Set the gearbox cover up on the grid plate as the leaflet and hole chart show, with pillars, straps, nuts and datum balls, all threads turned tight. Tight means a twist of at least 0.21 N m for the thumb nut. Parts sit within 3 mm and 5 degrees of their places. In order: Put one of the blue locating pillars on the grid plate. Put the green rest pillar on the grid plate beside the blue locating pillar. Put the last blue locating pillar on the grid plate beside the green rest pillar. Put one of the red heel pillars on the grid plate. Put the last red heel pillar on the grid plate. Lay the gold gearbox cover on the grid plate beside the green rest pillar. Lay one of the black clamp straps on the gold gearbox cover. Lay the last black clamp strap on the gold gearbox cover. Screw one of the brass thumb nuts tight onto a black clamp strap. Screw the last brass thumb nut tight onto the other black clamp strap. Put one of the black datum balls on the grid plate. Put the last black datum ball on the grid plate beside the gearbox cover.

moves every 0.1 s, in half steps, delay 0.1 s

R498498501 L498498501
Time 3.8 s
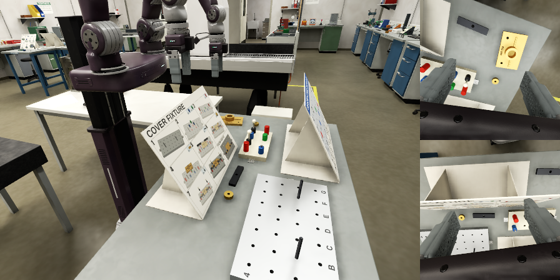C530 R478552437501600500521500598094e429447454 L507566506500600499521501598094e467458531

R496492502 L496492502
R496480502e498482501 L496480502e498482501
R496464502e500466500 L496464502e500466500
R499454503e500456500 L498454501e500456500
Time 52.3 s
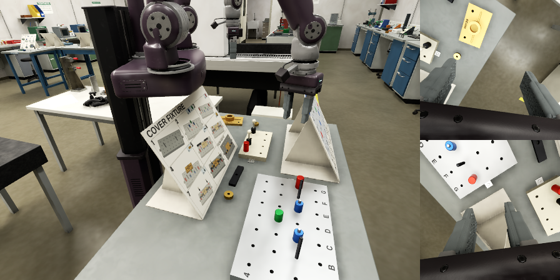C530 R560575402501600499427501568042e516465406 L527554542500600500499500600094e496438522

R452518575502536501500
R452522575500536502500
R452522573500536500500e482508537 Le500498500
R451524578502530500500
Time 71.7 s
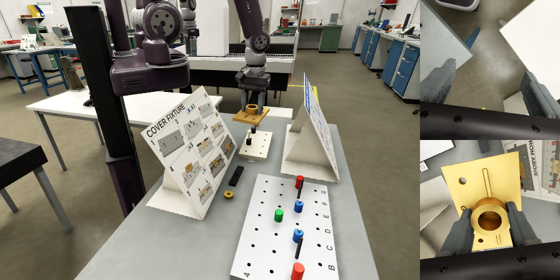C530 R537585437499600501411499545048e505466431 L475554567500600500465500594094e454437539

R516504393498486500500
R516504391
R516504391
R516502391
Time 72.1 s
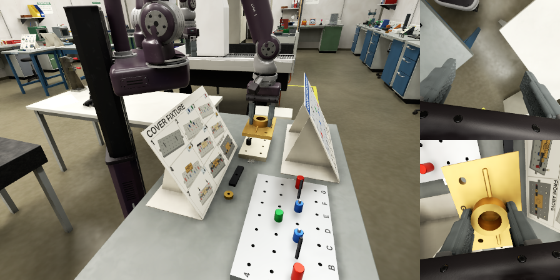C530 R541587414499600501406499533048e509468419 L475554567500600500465500594094e454437539

R516502391
R514504391
R516506389
R516510391
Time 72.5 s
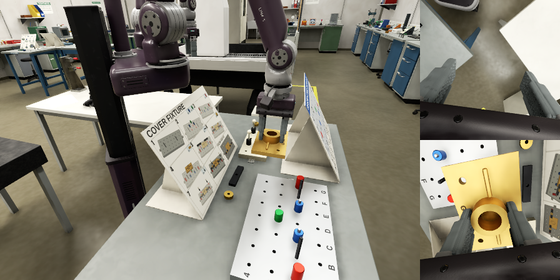C530 R544588392499600501406499533048e511472406 L475554567500600500465500594094e454437539

R514518393
R513530399
R512544405
R511560419
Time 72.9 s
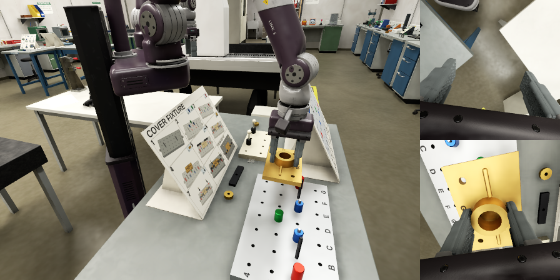C530 R548594369499600501406499533048e514480393 L475554567500600500465500594094e454437539

R509572439
R504572460
R502558480
R499534494
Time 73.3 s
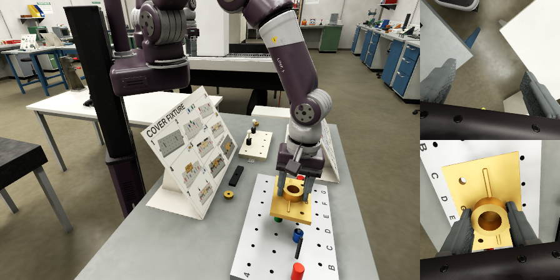C530 R550609356499600501406499534048e517496383 L475554566500600500465500594094e454437539

R498510500
hold
hold
hold
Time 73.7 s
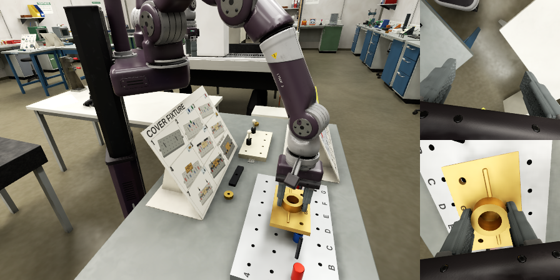C530 R550614355500600500406500534048e518501382 L475554567500600500465500594094e454437539

R498496500
hold
R498498504
R497502506500498500500
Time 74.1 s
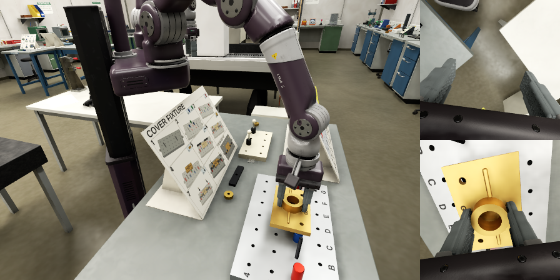C530 R550614355500600500406500534048e518501382 L475554566500600500465500594094e454437539

R497504506
R498506502
R498506502
R498504502
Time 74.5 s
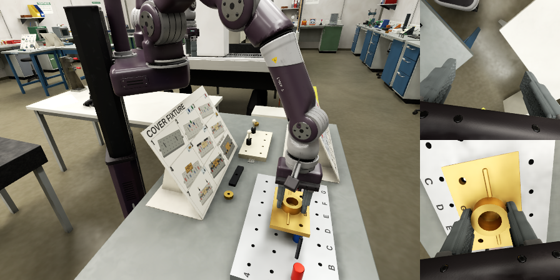C530 R550617355499600500406499533048e519503382 L475554567500600500465500594094e454437539

R498504502
R498504502
R498504500
R498504500
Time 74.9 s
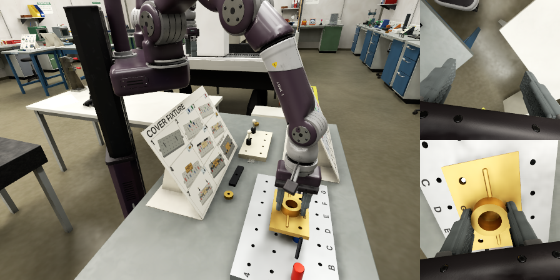C530 R550619355499600500406499533048e519505382 L475554567500600500465500594094e454437539

hold
R498494502
hold
hold
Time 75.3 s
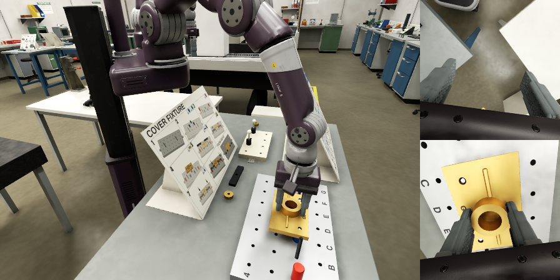C530 R550619355500600500406500533048e519505382 L475554567500600500465500594094e454437539

hold
hold
hold
R498498500500500500514
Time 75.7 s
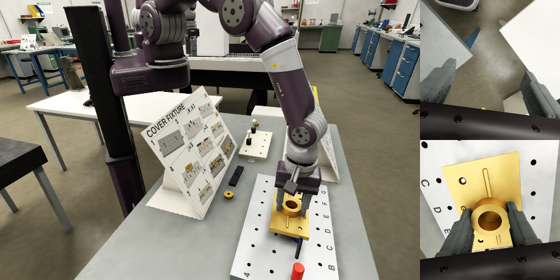C530 R550619355499600500406499533048e519505382 L475554567500600500465500594094e454437539

hold
hold
hold
R498486502
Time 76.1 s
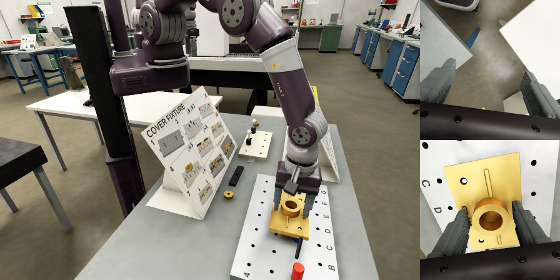C530 R550619355499600500406499533062e519505382 L475554567500600500465500594094e454437539

R498460502
R497430506
R495406510
R492394517
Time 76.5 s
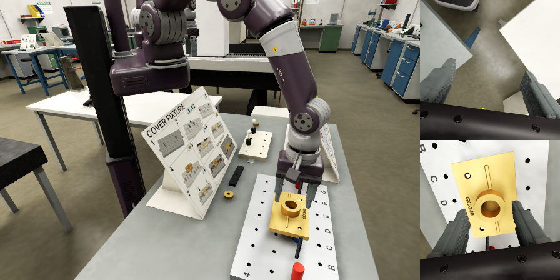C530 R550609356500600500406500533062e518498383 L475554566500600500465500594094e454437539

R489394529
R483400542502502500500
R480408558
R474422574
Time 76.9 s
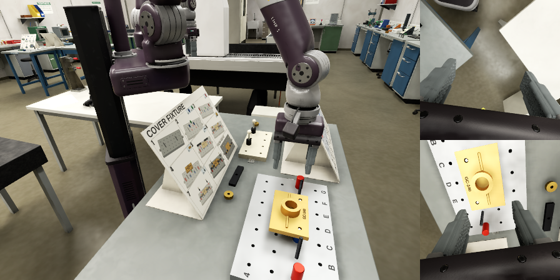C530 R548587363501600499406501533062e513479389 L475554567500600500465500594094e454437539

R470440587
R469456597502502502500
R467472603
R464484605
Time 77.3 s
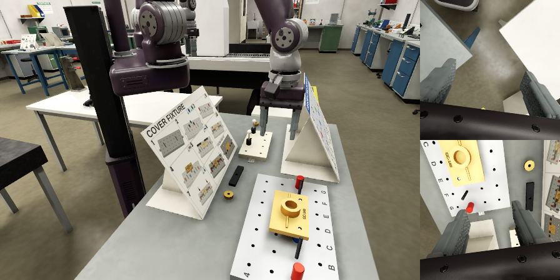C530 R542576381501600499406501534062e506465402 L475554567500600500465500594094e454437539

R464492607
R464494605502502500500e484470551 Le500502500
R464494607e497466546 Le500502500
R466494607e501468546 Le500502500
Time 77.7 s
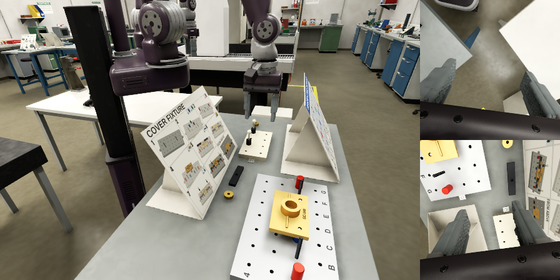C530 R535574404501600499406501535062e501458414 L475554567500600500465500594094e454437539

R466496605e503474549 Le500502500
R464496605e502478551 Le500502500
R464494605504502500500e500482554 Le500502500
R466494605
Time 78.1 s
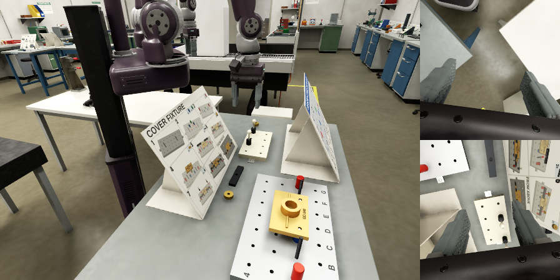C530 R528573426501600499406501535062e501452425 L475554567500600500465500594094e453437539

R466496605
R464496605
R464496605502502500500
R464496605
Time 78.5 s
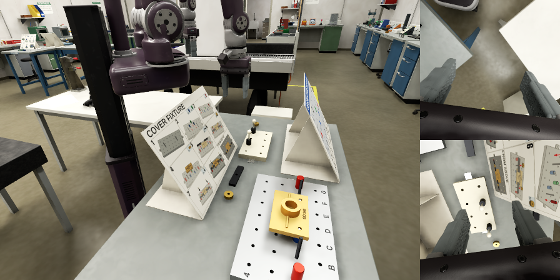C530 R521572448501600499407501536062e498450437 L475554567500600500465500594094e453437539

R466494605
R466494607504502502500
R466496607
R466498605
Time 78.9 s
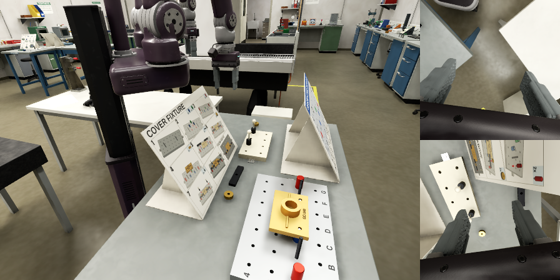C530 R513571471501600498407502537062e493450449 L475554567500600500465500594094e453437539

R466502605
R469520597504502500500
R473550582
R479578562
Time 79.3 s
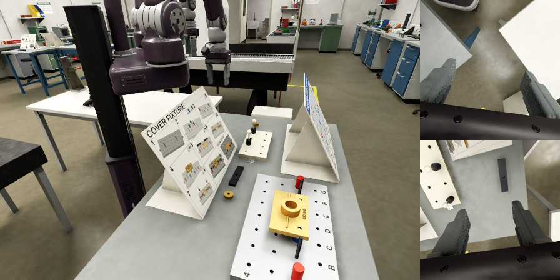C530 R507574492501600499408502538062e490454462 L475554567500600500465500594094e453437539

R485594543
R491602529
R492606517504502500500
R493608509
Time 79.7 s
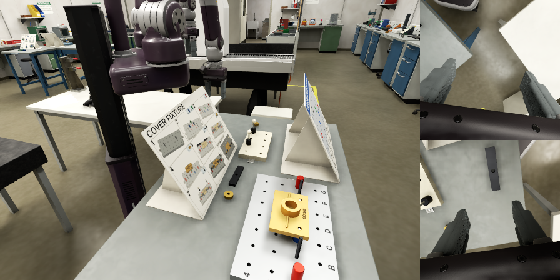C530 R504594501500600499408501538062e493470477 L475554567500600500465500594094e453437539

R495606506502502500500
R498594502
R498572500
R498546498
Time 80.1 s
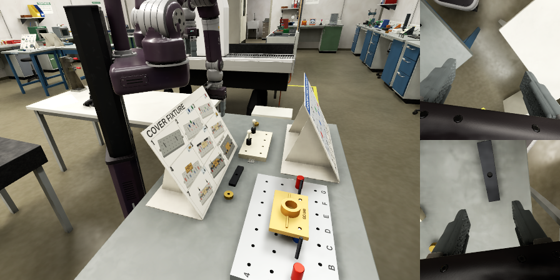C530 R504615503500600499408500540062e496489485 L475554567500600500465500594094e453437539

R498520498
hold
hold
hold
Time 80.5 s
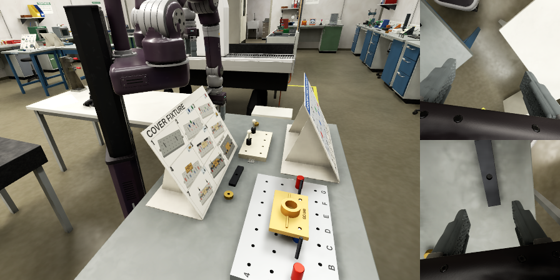C530 R503620503500600499408500540062e496495486 L475554567500600500465500594094e453437539

R496518500500500500482
R492540499
R490554499502502498500
R492554499
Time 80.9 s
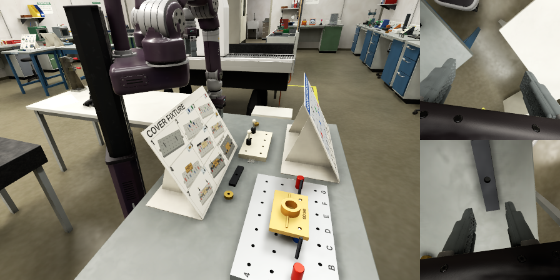C530 R502625503500600499408500540044e496499487 L475554567500600500465500594094e453438539

R494544497
R498530498
R498514496
hold
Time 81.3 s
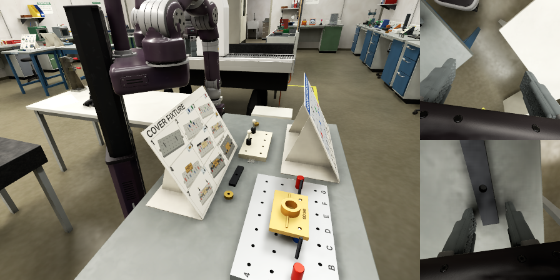C530 R502634503501600500409501540044e496508489 L475554567500600500465500594094e453437539

hold
R500498498
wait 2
R498500498500500500460
R498500498500500500460
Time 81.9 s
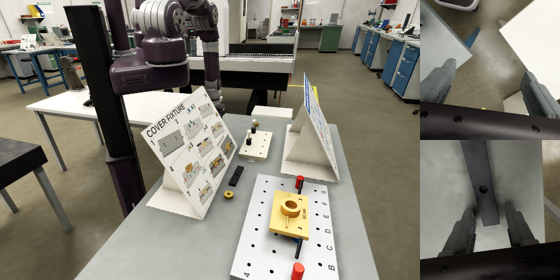C530 R502634503501600500409501540044e496509488 L475554567500600500465500594094e453437539

R498498498500500500460
hold
R500482498
R500456498
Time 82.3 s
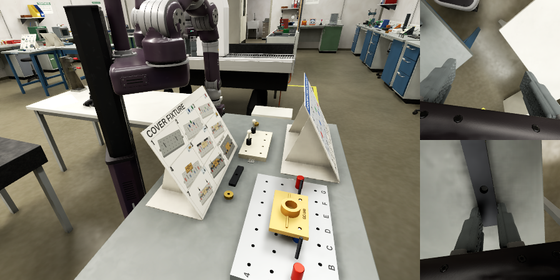C530 R502634503501600500409501540024e496509489 L475554567500600500465500594094e453437539

R500426498
R500402496
R500390496
R503388494
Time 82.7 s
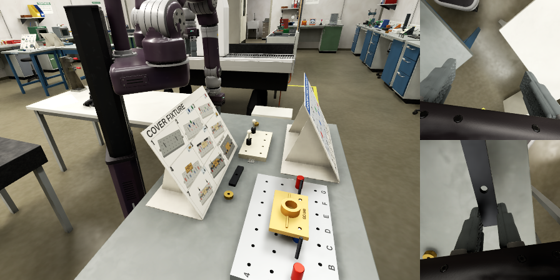C530 R502617503501600501409501540024e495495487 L475554567500600500465500594094e453437539

R505388492e487406456
R507388493
R509388491
R513388489498498502500
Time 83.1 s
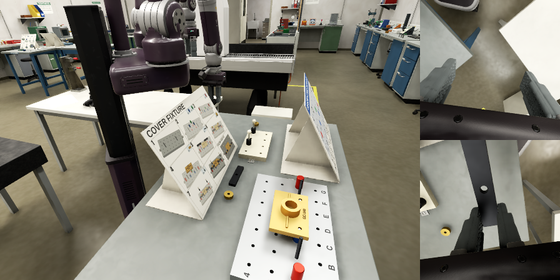C530 R503594502501600501409501540024e492474478 L475554567500600500465500594094e453438539

R518390486
R524392481
R538404470498498500500
R557420460
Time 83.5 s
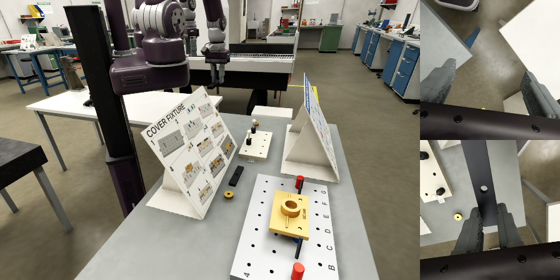C530 R508571499500600501408500539024e490457466 L475554567500600500465500594094e453438539

R568446445
R576470430
R573488418500498500500
R566492409
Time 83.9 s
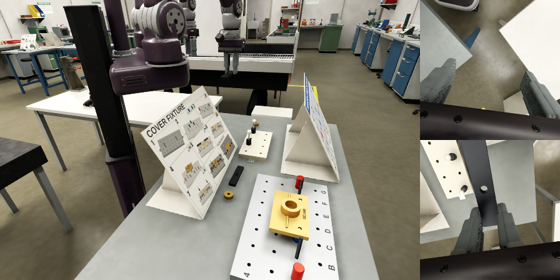C530 R523561487500600501408499538024e493450455 L475554567500600500465500594094e453438539

R559494402
R553494399
R548494397
R544494396496498500500
